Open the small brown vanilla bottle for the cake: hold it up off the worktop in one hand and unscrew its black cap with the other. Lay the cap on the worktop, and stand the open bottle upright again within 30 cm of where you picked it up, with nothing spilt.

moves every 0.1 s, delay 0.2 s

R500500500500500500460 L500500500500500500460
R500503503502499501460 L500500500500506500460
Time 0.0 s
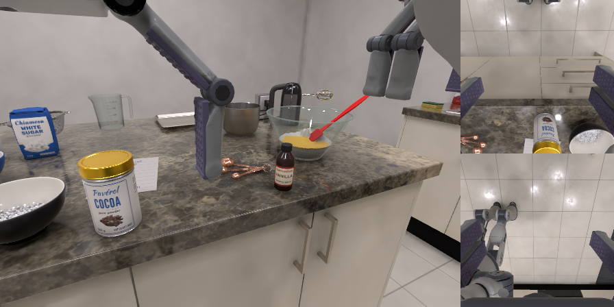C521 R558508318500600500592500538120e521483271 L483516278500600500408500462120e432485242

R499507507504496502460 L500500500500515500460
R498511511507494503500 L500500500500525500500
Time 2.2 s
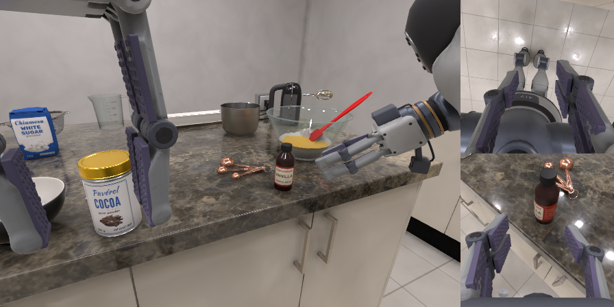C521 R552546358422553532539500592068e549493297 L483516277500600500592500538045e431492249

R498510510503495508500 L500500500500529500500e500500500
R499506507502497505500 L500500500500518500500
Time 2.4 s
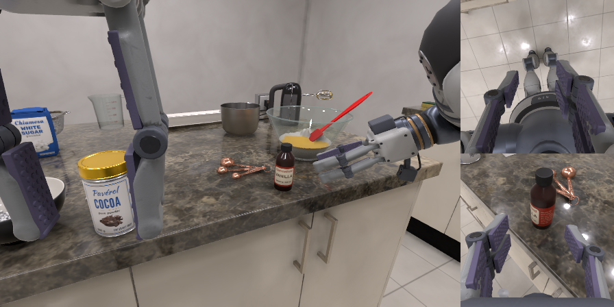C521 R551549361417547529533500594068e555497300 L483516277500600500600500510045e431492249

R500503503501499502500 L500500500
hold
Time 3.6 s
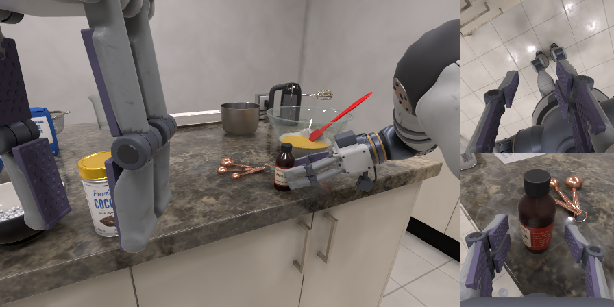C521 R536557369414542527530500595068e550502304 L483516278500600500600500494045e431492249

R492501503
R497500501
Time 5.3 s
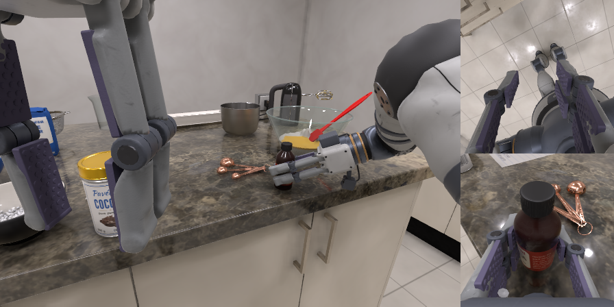C521 R531555370414543528531500595038e547501303 L483516278500600500600500494045e431492249

R500480500
R500486500
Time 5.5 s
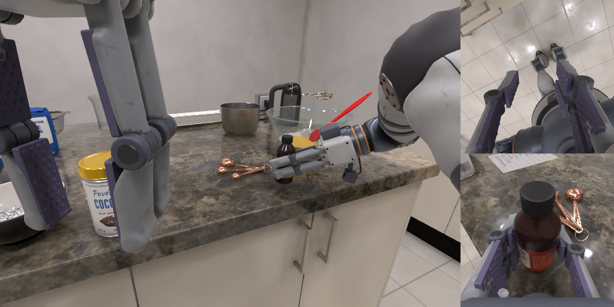C521 R531549370414543527530500595038e547499302 L483516278500600500600500494045e431492249

R500492500
hold
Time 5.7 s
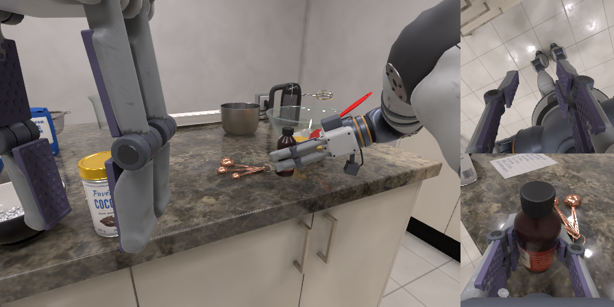C521 R531546370414543527530500595038e548498301 L483516278500600500600500494045e431492249

hold
hold
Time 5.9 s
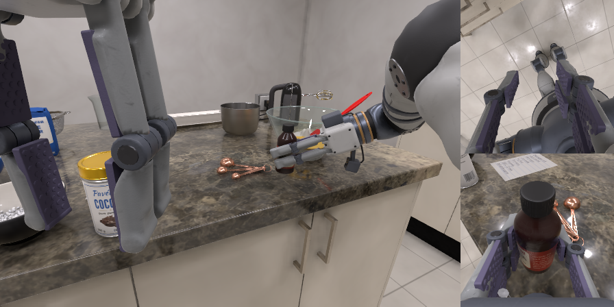C521 R531546370414543527530500595038e548498301 L483516278500600500600500494045e431492249

R492500495502497500500e492501499 L499501508502500500500e500497496
R481500489504494500500 L498501518505501499500e501495495
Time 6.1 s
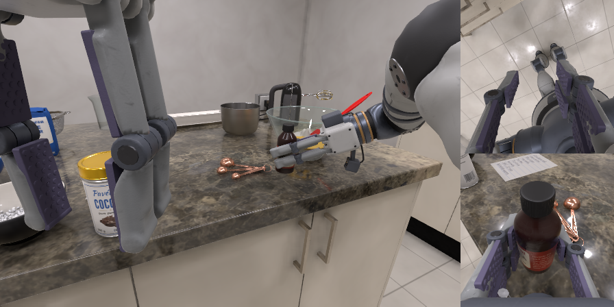C521 R531546370414542527530500595038e548498301 L483516278500600500600500494045e431492249

R470500484505492499500 L496502529507501499500e501499499
R463500480506490498500 L496503537509501498500e502503504
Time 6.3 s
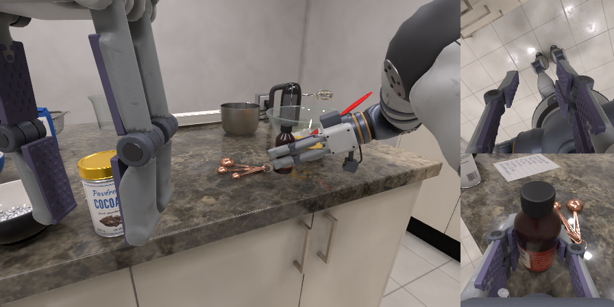C521 R528546368413542525527497596038e545497300 L482517281500600503600500493045e431491248

R459500477507488497500 L495504543511501498500e502506507
R456500475507487497500 L495504546512502498500e502508508
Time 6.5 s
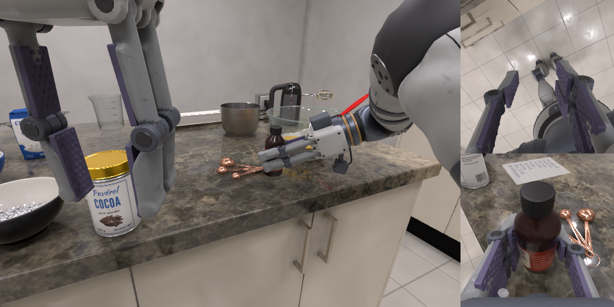C521 R520546364412542521520492598038e539496297 L482517289502600509600499493045e432491249

R455499475507487497500 L495504547513502498500e502507509
R456500475507487497500 L495504547512501499500e504508509
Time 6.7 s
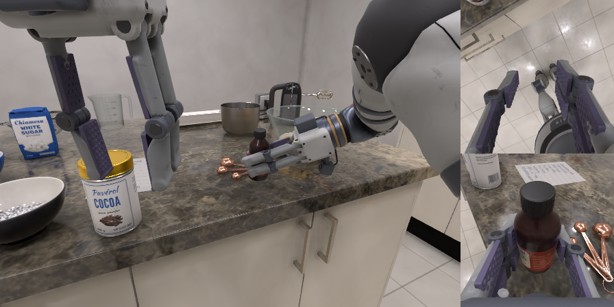C521 R510546358411543516511486598038e533494294 L481518299504599517600498491045e433493251

R456499475508487496500 L495505546511501499500
R456500475507488496500 L496506544509501499500
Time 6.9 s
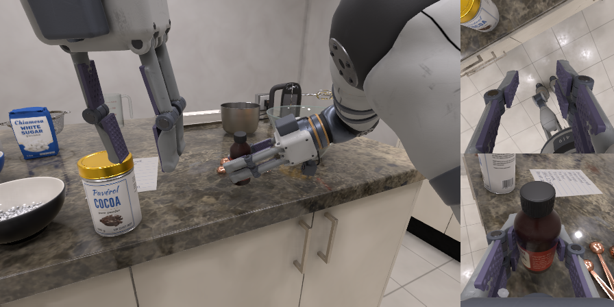C521 R498546351411545508499479598038e527494290 L479519312505596526599498490045e434495253

R458500477507489496500 L496506540506501499500
R462500479506489496500e490493483 L496506537505500500500
